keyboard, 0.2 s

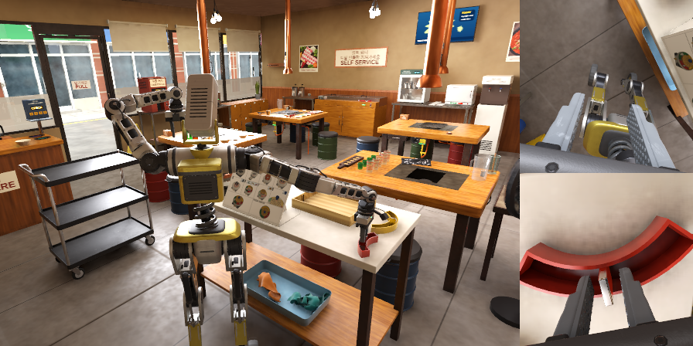R 439 753 1259, 0 100 0, -55 0 -84, 28. L -423 342 1626, 0 100 0, 100 0 8, 46. Base. Camera 798, -1 33 94, 100 3 0

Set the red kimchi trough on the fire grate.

R> x28
